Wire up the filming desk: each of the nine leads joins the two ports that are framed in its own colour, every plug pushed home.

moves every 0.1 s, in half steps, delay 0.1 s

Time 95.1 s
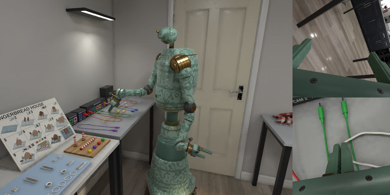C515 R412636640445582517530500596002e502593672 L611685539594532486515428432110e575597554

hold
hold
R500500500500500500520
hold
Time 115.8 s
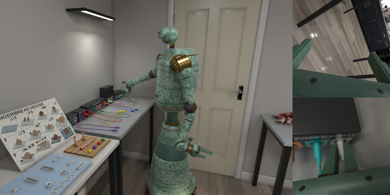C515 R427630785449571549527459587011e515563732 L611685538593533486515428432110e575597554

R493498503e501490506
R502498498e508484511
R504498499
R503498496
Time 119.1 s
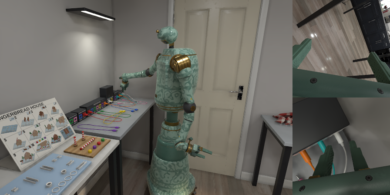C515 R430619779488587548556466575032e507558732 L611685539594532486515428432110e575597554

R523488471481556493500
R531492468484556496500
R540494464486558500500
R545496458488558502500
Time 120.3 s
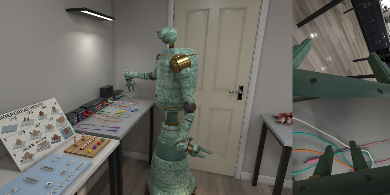C515 R458616751521596517594485469032e516568728 L611685539594532486515428432110e575597554

R549502445510560500500e537462534
R547500444510558498500
R545500444511558494500
R541500442512558490500
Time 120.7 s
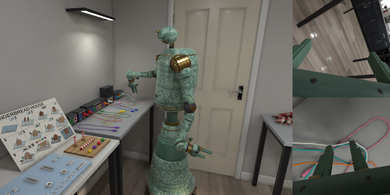C515 R467616739528595515571490431032e524562734 L611685539594532486515428432110e575597554

R539502441512558488500
R537502443512556486500e484466514
R534502447510556485500
R530502448508556485500
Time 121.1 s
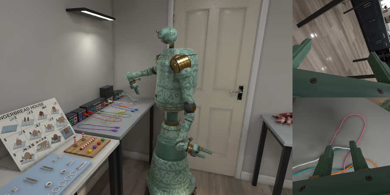C515 R475617727541591509536494407032e522553739 L611685539594532486515428432110e575597554

R526502451507558483500
R521504455503558482500
R516508460501558482500e492504497
R507510467500556484500e495514493
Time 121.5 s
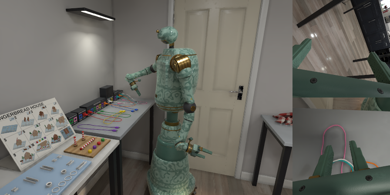C515 R481618717553585493492496400032e518548740 L611685539594532486515428432110e575597554

R496516475500556484500
R484522483498556486500
R481526491498546490500
R484526496499536494500
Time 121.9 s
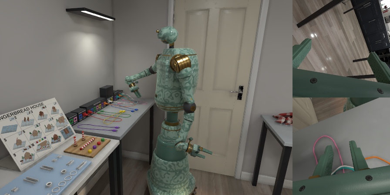C515 R479622713554578469452499412032e516552738 L611685539594532486515428432110e575597554

R492516499499520496500
hold
R500500500
hold
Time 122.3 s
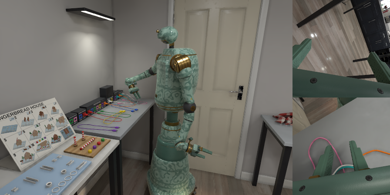C515 R478625712552576462441500419032e515555736 L611685539594532486515428432110e575597554

hold
B504506501
B510516501
B516528500
B521539500
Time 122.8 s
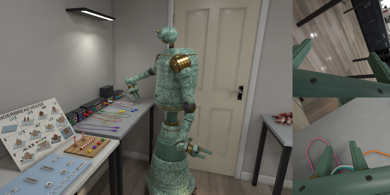C515 R476625710552576462441499419032e514555733 L610685536594532486515428432110e574597550

B525546501
B528551501
B530553500
B530553500
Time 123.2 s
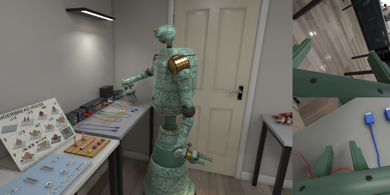C515 R469625688552576462442500419032e507555712 L603685515594532486515428432110e567597529

B528551501
B525545501
B520536500
B515527500
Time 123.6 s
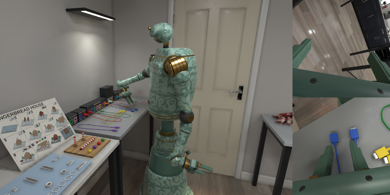C515 R460625660552577463442500419032e497555684 L594685488594532487515428432110e558597501

B509516500
hold
hold
hold
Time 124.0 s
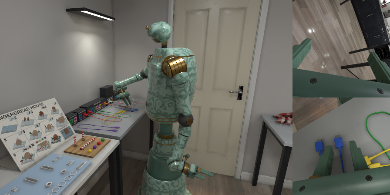C515 R458625654552577463442500419032e496555679 L592685481594532487515428432110e556597497

hold
hold
hold
hold
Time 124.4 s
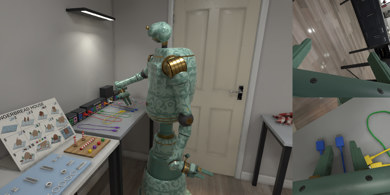C515 R458625655552577462442500419032e496555679 L592685482594532486515428432110e556597497

R515518496500500500497
R528536490500502500500
R532544489
R528546490
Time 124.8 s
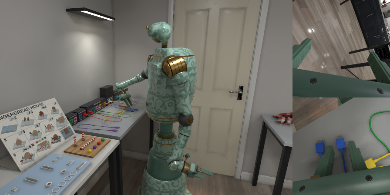C515 R461629654552576462441500419029e498557679 L592685482594532486515428432110e556597497

R517540493
R507532495
R502522498
R502514498
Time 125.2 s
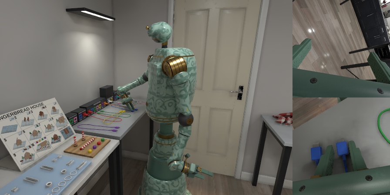C515 R465638652552576462441500419029e500562676 L592685482594532486515428432110e556597497

hold
R500502500
hold
hold
R500502500500502500471
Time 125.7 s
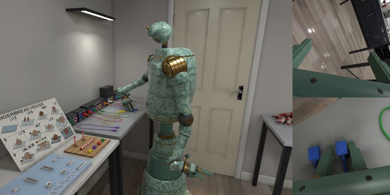C515 R465639652552576462441500419029e500563676 L593685482594532486515428432110e556597497

hold
hold
hold
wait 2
R498470502502490500500
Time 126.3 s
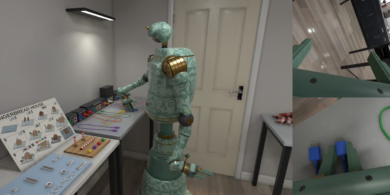C515 R465639653552576462440500420020e500563676 L593685482594532486515428432110e556597497

R493438505506480501500e493460521
R492420515510464501500e484450524
R491418521510450501500
R490426525512446504500
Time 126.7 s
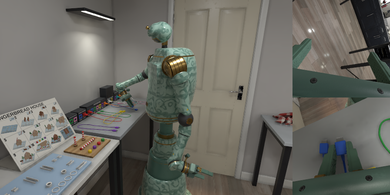C515 R464626655557579477458504409020e498556679 L592685482594532486515428432110e556597497

R488434526512444504500
R486446524510442503500
R480454523506442503500
R474462522504444501500
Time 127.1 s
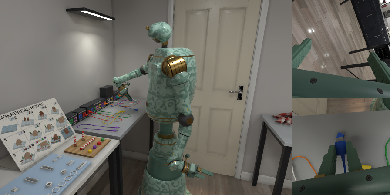C515 R461613660557582509500511401020e493546682 L592685482594532486515428432110e556597497

R471470520504444499500e476488496
R469476518502442498500e474484496
R467478517502442498500e478484497
R465482517502444498500e483492495
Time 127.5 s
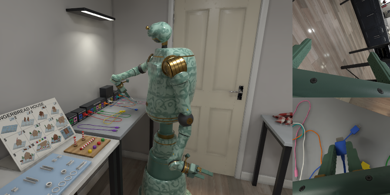C515 R454607664548581534542513410020e488543681 L592685482594532486515428432110e556597497

R463486517503442496500e484496496
R461488514503442494500e486498496
R460490512503444494500e491502495
R456494508503444496500
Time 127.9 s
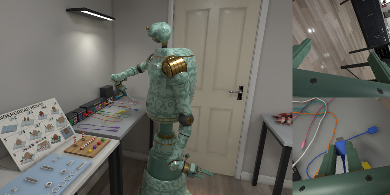C515 R446603668532578554577512437020e484542680 L592685482594532486515428432110e556597497

R455496501505442497500
R454498495505442497500
R451498489505442497500
R449502478505442497500
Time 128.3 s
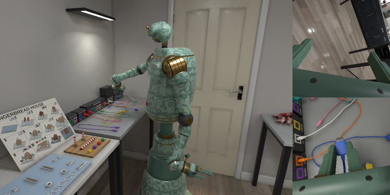C515 R436603668508575565596511475020e484545679 L592685482594532486515428432110e556597497

R444504469505442497500
R442506459505442497500
R439508448504442499500
R433514435504442499500
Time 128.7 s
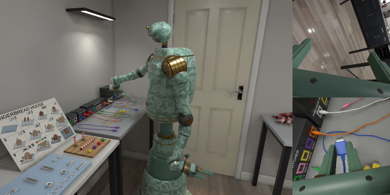C515 R423604660482573566598507519020e483552676 L592685482594532486515428432110e556597497

R429518420503442496500e479544464
R427522410503442496500
R427526408505442497500
R429532410502440498500
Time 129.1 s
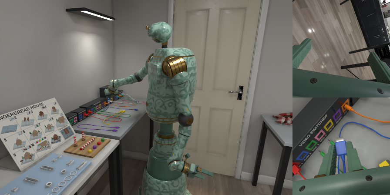C515 R408608643458572555581503558020e479561668 L592685482594532486515428432110e556597497

R433542419500440498500
R442562441499442496500
R453576465495444491500
R461574492493454491500
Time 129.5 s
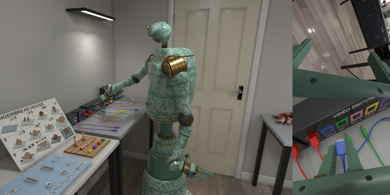C515 R394619628441573534549499587020e473564662 L592685482594532486515428432110e556597497

R464558511495470493500
R465536515496484497500
R470516512498492500500
R485506508
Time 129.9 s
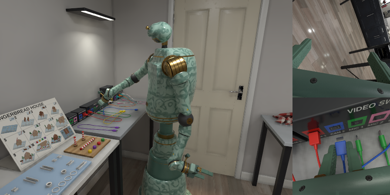C515 R386630630438576520531500595020e472563662 L592685482594532486515428432110e556597497

hold
hold
hold
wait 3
R502500502
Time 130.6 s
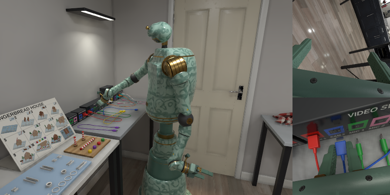C515 R385630630438576520530500595020e471563661 L592685482594532486515428432110e556597497

hold
hold
hold
R491498495498500498500
R483496489498498498500
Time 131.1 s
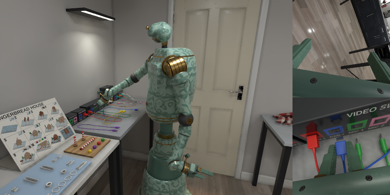C515 R385631631438576520530500595020e471563662 L592685482594532486515428432110e556597497

R483496493
R490500500
R491500503500500500500
R490498502
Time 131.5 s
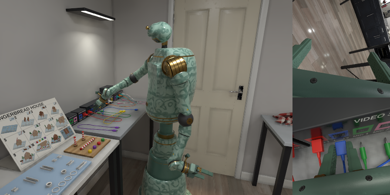C515 R382630629439577518529500596020e469563660 L592685482594532486515428432110e556597497

R487498504
R487500504
hold
hold
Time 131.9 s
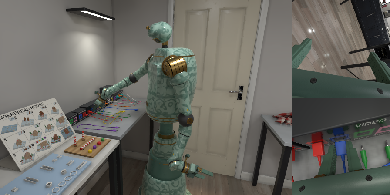C515 R380630630440578518529500596020e468563659 L593685482594533486515428432110e556597497

hold
R483500506
R476500509
R474500508
R472500510
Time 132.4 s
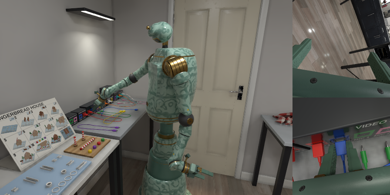C515 R380630630440578518529500596020e468562658 L593685482594533486515428432110e556597497

hold
hold
R491500505
R500500500
